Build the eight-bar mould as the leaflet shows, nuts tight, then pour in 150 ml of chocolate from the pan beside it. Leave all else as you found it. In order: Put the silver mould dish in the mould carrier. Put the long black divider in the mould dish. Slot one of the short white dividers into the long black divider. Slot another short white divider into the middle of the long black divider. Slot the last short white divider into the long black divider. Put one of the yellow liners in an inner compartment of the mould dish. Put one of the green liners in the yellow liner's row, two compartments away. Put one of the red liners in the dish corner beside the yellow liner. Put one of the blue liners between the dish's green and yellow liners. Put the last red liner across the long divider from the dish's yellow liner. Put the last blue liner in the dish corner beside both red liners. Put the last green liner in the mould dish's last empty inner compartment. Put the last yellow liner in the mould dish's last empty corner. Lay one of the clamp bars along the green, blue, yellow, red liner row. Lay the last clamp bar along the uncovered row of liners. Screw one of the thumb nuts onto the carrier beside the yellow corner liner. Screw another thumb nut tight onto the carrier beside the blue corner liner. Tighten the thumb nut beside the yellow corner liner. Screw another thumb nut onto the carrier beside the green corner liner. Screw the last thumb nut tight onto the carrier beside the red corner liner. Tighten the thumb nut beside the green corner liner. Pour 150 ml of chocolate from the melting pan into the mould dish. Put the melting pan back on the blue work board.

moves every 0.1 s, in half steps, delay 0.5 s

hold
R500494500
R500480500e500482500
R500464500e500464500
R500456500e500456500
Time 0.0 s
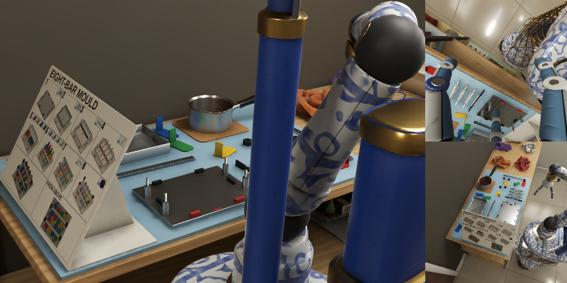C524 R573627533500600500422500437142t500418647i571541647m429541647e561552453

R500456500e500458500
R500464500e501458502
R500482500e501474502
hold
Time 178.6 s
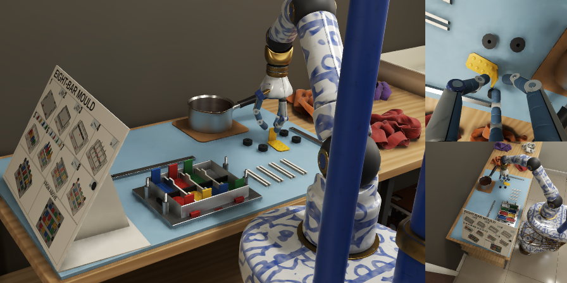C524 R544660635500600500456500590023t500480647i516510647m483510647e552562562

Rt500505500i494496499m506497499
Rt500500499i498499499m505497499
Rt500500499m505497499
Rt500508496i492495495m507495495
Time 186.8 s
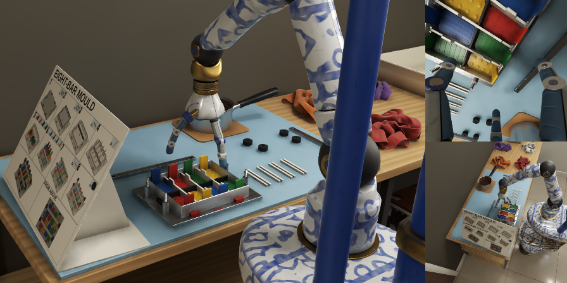C524 R497652578500600500443500582142t500417646i570541647m430541647e540542528

R489488501t500507499i492495499m509495499
R486488503t500506500i491495500m510494500
R483490503t500505500i490494500m511494500
R478490506t500505500i490494500m511494500
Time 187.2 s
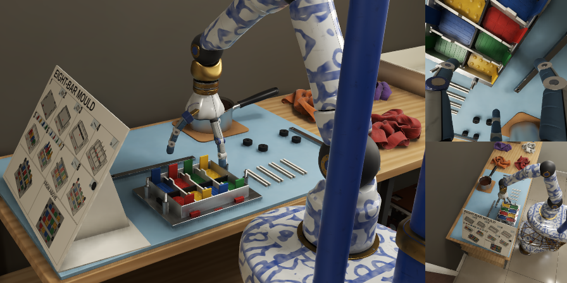C524 R497652578500600500443500582135t500426647i566538647m434538647e540541527

R473492506t500507500i490494500m511494500
R470494508t500508500i490494500m511494500
R469494506500502500500t500508500i490494498m511494496
R467496507t500508500i490494494m510494492
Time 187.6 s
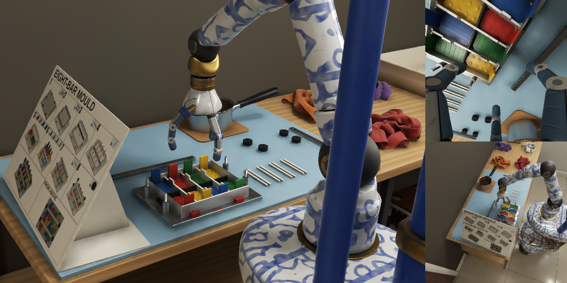C524 R494649579500600500443500582111t500435647i555532647m446531646e539542527

R464496509t500508500i490494490m510494488
R463498507t500509500i494497494m504497494
R463498507501502502500t500511494i496498494m503498494
R464500509t500512491i497498496m501499498
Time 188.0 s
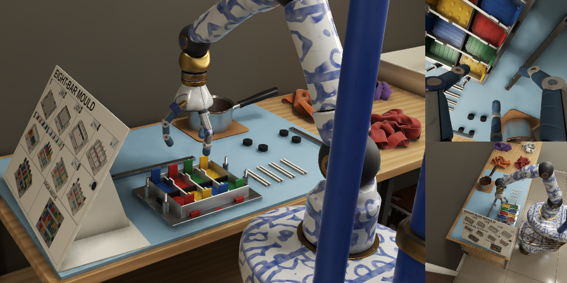C524 R488648580500600500443500582086t500443647i543525647m459524646e536544529

R464500509t500511488i497498496
R464502509502502499500t500510496i492496496m507496497
R465502508t500499501i499500499m501500500
R465502508t500500499
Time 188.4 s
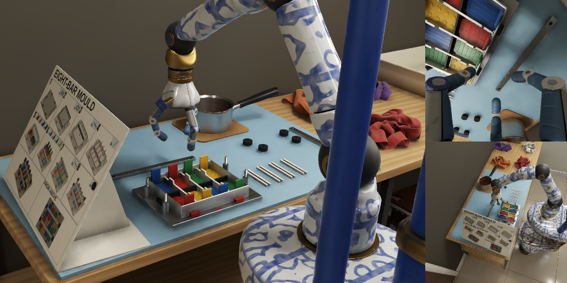C524 R480647581500600499444501583063t500454647i532518638m470517636e531547532

R469504506m497502501
R469506506
R472506507
R476508506500502500500t500501499
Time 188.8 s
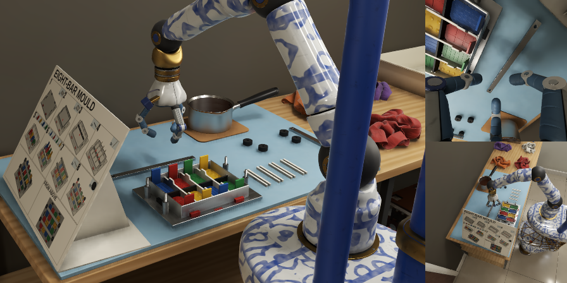C524 R472648583501600500445500584046t500468636i526515633m474515633e526551534

R480508505
R481510504
R486512503
R492514502
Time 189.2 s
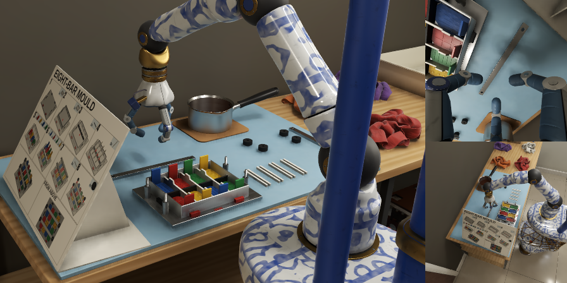C524 R465649585501600500445500584050t500466635i528516634m472517634e522555536

R496512500
R497512499
R500512500
R501508502
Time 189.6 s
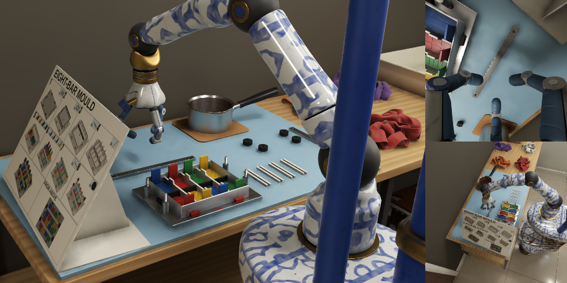C524 R461651586501600500446501584050t500467634i528516634m471517634e518558538

R500504500
R500502500
hold
hold
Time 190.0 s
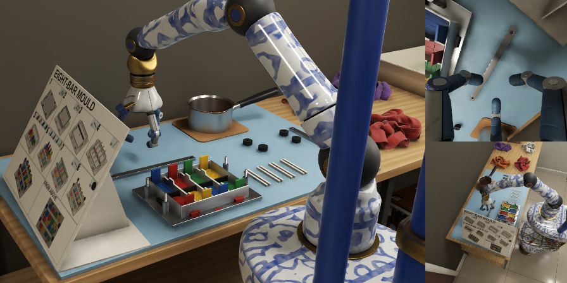C524 R460654586501600500446500584050t500467634i528516634m471517634e517559538

hold
hold
R506516499t500505499i496498499m504497499
R513534499
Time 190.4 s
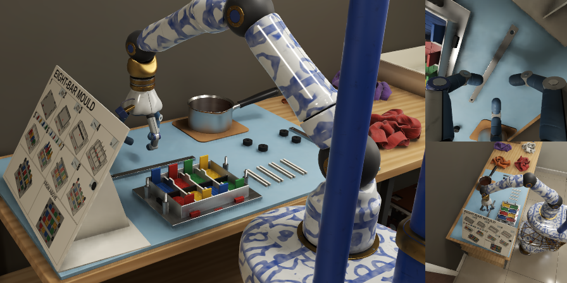C524 R460655586501600500446500584050t500467634i528516634m471517634e517559539

R516546500i497498499
R516550500t500501499i496497499m504498499
R512548500i495497499m505497499
R506542499t500506500
R503532498t500506500i496497500m504498500
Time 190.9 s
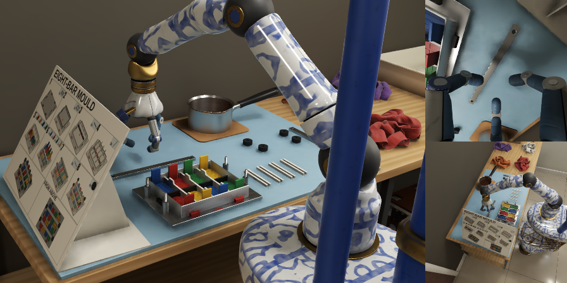C524 R461659586501600500446500584044t500471633i526515633m474515633e517560539

R502520499i496498500m504498500
R500512500t500503499i496498500m504498500
R500508500t500503500i496498500m504498500
R500504500t500503500i496498500m504498500
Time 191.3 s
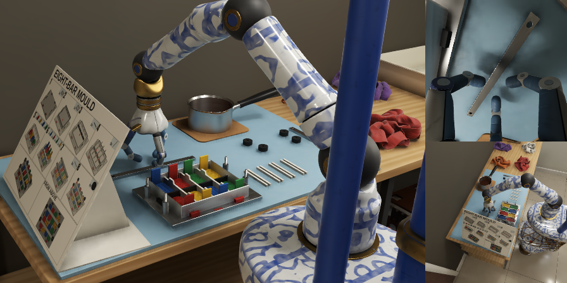C524 R464669586501600500446500584035t500473633i521512632m478512632e516563541

Rt500498501i496498501m504498501
Ri496498500m504498500
Ri496497500m499500500
Rt500502499i499499499m502499499
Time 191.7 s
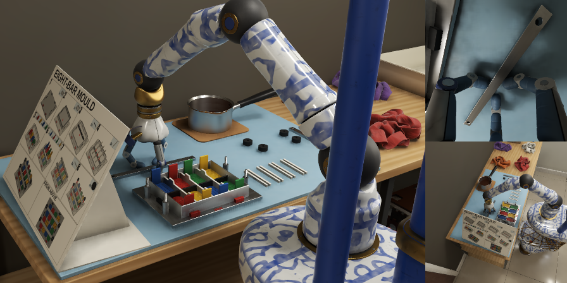C524 R464672586501600500446500584025t500479632i517510632m483510632e515564542

Rt500506497i495496496m506496496
Rt500510495i491494493m511493492
Rt500510495i490493492m511493492
Rt500511496i491492494m509492494
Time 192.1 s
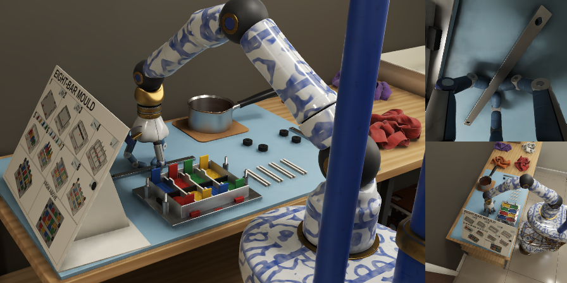C524 R464672586501600500446500584019t500478632i512508632m486508632e515564542

Rt500510496i494492495m505492496
Ri495491496
Rt500510495i496491495m503491496
hold
hold
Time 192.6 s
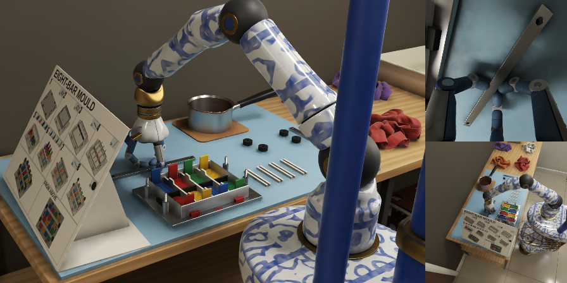C524 R464672586501600500446500584012t500480631i508508629m493508629e515564542

hold
Rt500511494i497490494m502490495
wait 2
R500498500i497490495m501490496
R500492500
R500486500
R502478499
R502464499i498489495m501490497
R507448492
R525436470
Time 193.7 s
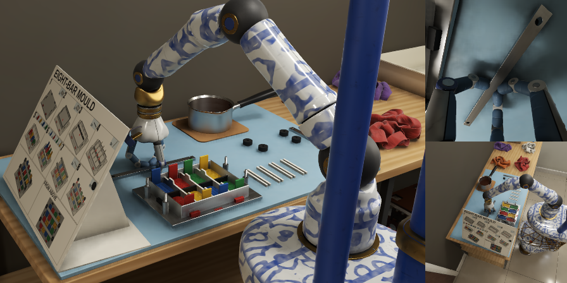C524 R464672586501600500446500584011t500480632i507507630m493507630e515564542

R544436448500498500500t500511494i493493492m507493493
R558446431
R566460422499498498500
R570472417499496498500
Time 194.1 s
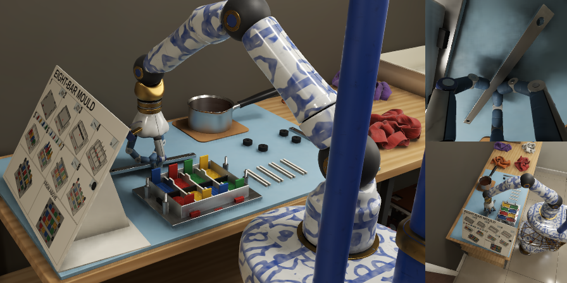C524 R464666586501600500446500584011t500480632i507507631m493507630e518560539

R574480415499496498500
R572486416
R567494419498498497500
R558504428
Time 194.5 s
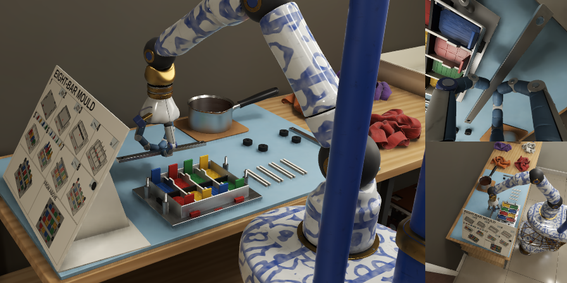C524 R474654574500600501445499584011t500480632i507507630m494508630e529546528

R547512444497498499500
R528520468497498499500
R511524487
R501516497
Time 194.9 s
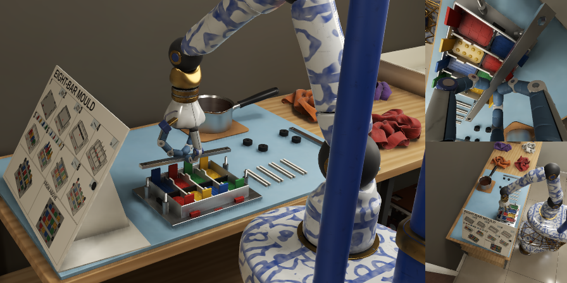C524 R490650555500600502443499582011t500480632i507508630m494508630e543537515

R500504500i494492493m505492494
hold
hold
hold
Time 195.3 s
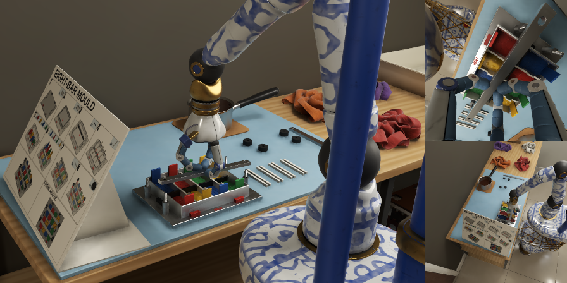C524 R498654545501600501442500581011t500480632i507508630m494508630e547535512

R503498501512500500500
R503500501519500501500
R502504499514500501500
R500508500504500500500
R499508498
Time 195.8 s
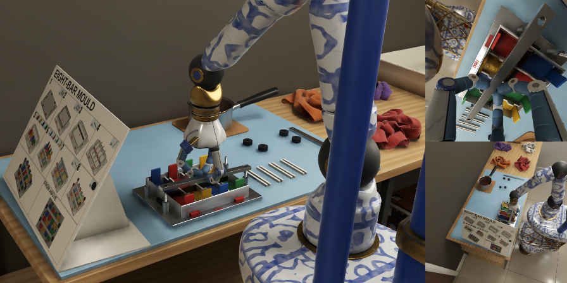C524 R498655545501600500442500582011t500480632i507508630m494508630e546536512

R496504497
R497502499
R497500504
R500500504
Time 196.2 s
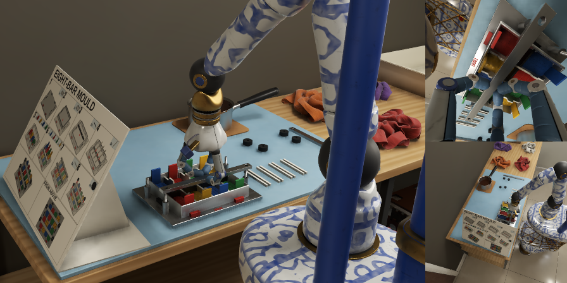C524 R498656546501599510442492581011t500480632i507508630m494508630e547535510

R504500503
R504500503
R504500500
R505500497
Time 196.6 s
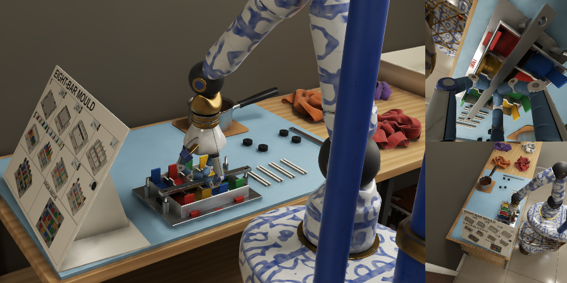C524 R498657546501600510442493581010t500480632i507507630m494508630e546536511

R504498495
R500498496
R497500495
R496500497
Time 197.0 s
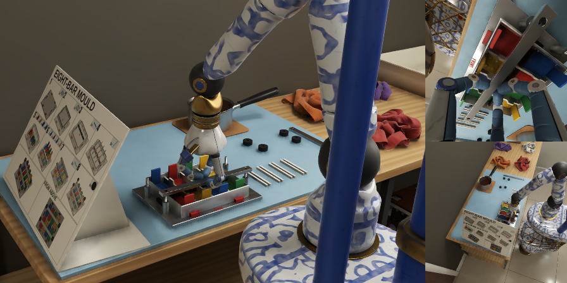C524 R498658546501600510442493581010t500480632i507508630m494507630e546535511

R497498499
R497498502
R497500504
R501502502
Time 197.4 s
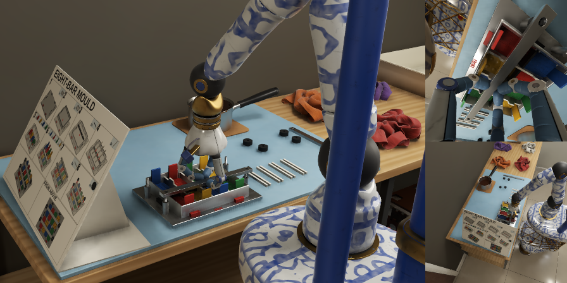C524 R498658545501600510442493581011t500480632i507508630m494508630e546535511

R504504500499500503500
R504506500
R502506499
hold
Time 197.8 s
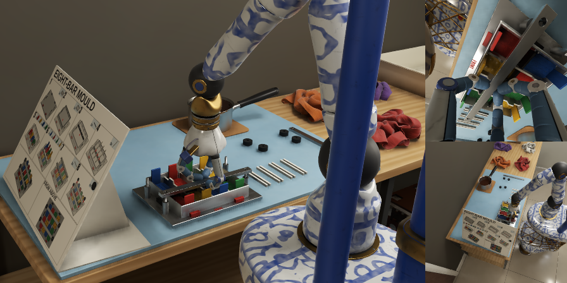C524 R498658546501600510442493581011t500480632i506508630m494508630e545536511

R500500500
hold
hold
R500506500t500508496i495494495m504494495
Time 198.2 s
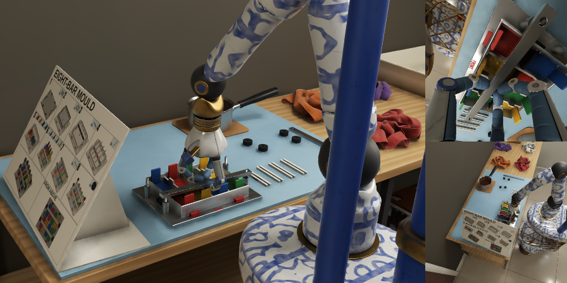C524 R499659546500600509442492581011t500480632i507508630m494508630e545536512

R500512500t500503499i498498499m502498499
R500510500t500499500i501500500m499500500
R500506500t500498500i501501500m499501500
Rt500498500i502501500m498501500
